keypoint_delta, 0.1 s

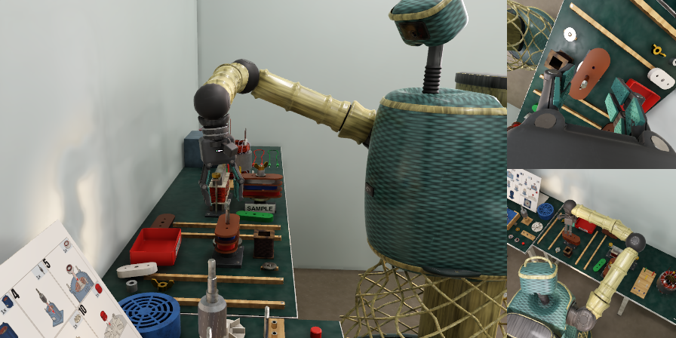R -71 354 1026, 11 99 -2, -96 10 -25, 66. Base. Camera 534, 0 27 96, 100 -2 0

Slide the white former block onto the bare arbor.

R477496490487503515509498481 B500500500
